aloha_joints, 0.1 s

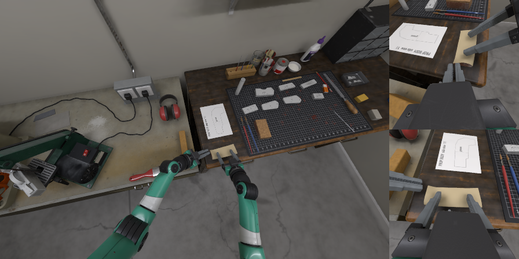R joints -2 0 83 23 -38 -31, 431 -127 861, 69 26 -67, 35 -94 0, 62. L joints -15 11 66 45 -41 -62, 421 -31 864, 49 -61 -62, -78 -62 0, 5. Torso joints 555. Base. Camera 255 8 1605, 36 5 -93, 15 -99 0
[-0.265, 0.194, 1.148, 0.794, -0.708, -1.081, 0.07, -0.032, 0.001, 1.441, 0.400, -0.671, -0.542, 0.78, 0.555, 0.000, 0.000, 0.000]

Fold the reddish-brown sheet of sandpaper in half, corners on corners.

[-0.291, 0.211, 1.168, 0.750, -0.717, -1.016, 0.10, -0.033, 0.005, 1.409, 0.411, -0.645, -0.556, 0.77, 0.555, 0.000, 0.000, 0.000]
